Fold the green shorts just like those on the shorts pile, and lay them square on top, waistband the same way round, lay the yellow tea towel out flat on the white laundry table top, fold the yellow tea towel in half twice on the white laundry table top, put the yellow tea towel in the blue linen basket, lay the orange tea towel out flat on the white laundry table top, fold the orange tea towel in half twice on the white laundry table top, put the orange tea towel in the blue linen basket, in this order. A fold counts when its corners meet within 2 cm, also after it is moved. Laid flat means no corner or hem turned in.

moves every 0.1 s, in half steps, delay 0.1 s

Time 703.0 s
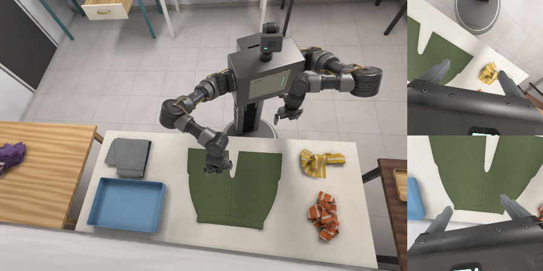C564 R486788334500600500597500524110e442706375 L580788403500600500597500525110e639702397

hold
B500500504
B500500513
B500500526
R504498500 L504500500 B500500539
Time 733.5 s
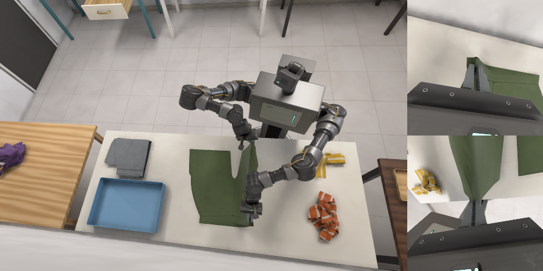C564 R534808383531595504405530511004e457729411 L524839278493584446401500512007e585766330

R504500502 L506498499 B501500496
R504500502 L506498499498498500500 B501500494
R504500500500498500500 L510500497 B501500493
R506498499 L514500497500498500500 B501500491
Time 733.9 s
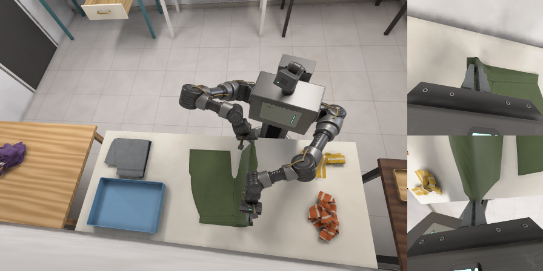C564 R533808383531595504405530513004e457729412 L523839278493583445401500513007e584765329

R508498499500496500500 L518500496500496500500 B502500490
R510498497 L520500496 B502500489
R510500497500496500500 L524500496500496500500 B502500488
R512500497500496498500 L529498493 B502500486
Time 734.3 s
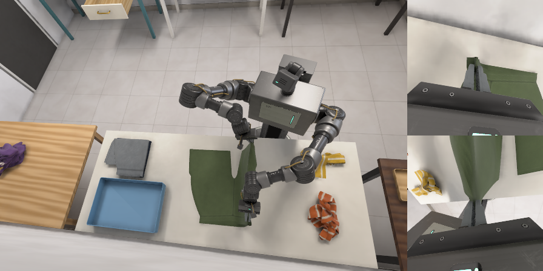C564 R533808384531595504406530513004e457728414 L521839278493583445401500513007e583765326

R514498497500494498500 L531498493500496502500 B502500485
R514498495500494500500e515492488 L533500493500494500500 B502500484
R516500494500494500500e517490488 L537500492500492500500 B503500483
R518500494500494500500 L541500492500494500500 B503500482
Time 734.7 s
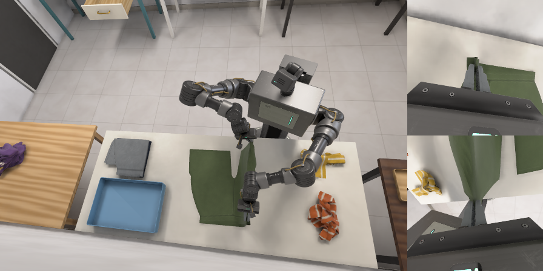C564 R532808384531595504406530514004e457727417 L520839279492583445401500514007e582763321

R517498492500492500500 L543500490500494500500 B503500481
R519498492500492500500 L545500489500492500500 B503500480
R521500494500492500500 L549500489500492500500 B503500479
R521500492500492500500 L551500487500492500500e534488483 B503500478
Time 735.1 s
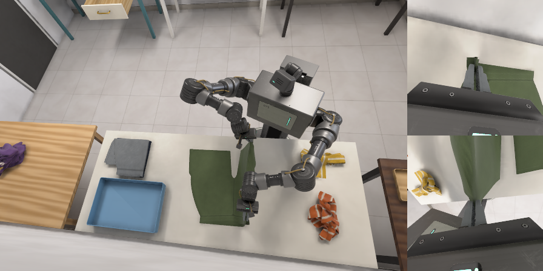C564 R532808385531595504406530514004e459727419 L519839280491583446401500515007e581762316

R521498492500492498500 L553500487500492500500 B503500478
R521498492500492498500 L555500486500490500500 B504500477
R523500492500490500500 L555500486500490500500 B504500477
R525500489500490500500 L557500486500490500500 B504500476
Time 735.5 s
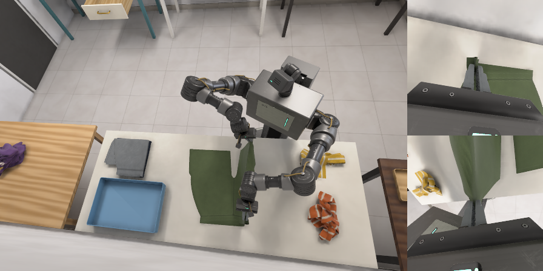C564 R531808385531595503406530515004e460726422 L518839280491583446401499515007e579760311

R525500489500490500500 L559500484500492500500 B504500476
R525498489500490500500 L561498484500490498500 B504500476
R525498489500490500500 L561500484500490498500 B503500475
R523498490500490500500 L561500486500490500500 B503500475
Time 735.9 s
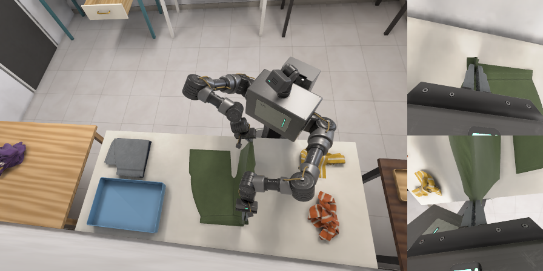C564 R531808385531595503406530515004e462726424 L517839280491584446401500516007e577760305

R525500489500490498500 L563500486500490500500 B504500476
R527500489500490498500 L563498484500490500500 B504500476
R525500487500490500500 L562500482500490500500 B504500475
R523498488500490500500 L561500484500490500500e541488484 B504500476
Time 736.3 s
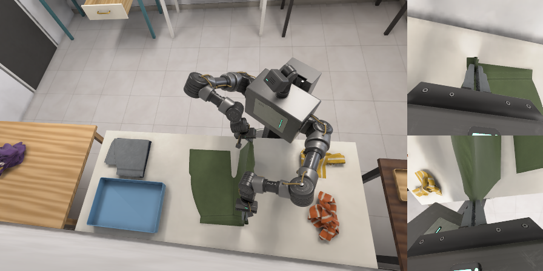C564 R531808385531595504406530515004e464726427 L517839280491584446401500516007e576759299

R525498489500490500500 L561500484500490500500e539486486 B504500476
R525498491500490500500 L561500484500490500500e537486488 B503500477
R525498489500492500500 L561500484500490500500e537488488 B503500477
R523498490500492500500 L559498486500490500500e537488488 B504500478
